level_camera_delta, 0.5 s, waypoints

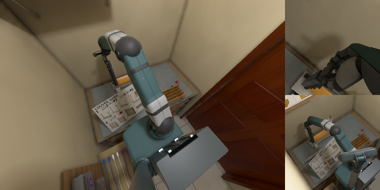R -307 572 657, 2 99 -16, -48 15 87, 28, tips 15 25 124, 23 68 126, 6 68 125. Base. Camera 1695, 0 86 51, 100 0 0

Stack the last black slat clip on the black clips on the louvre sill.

R501526499513505513485t500506499i500497499m500497499 B500500500
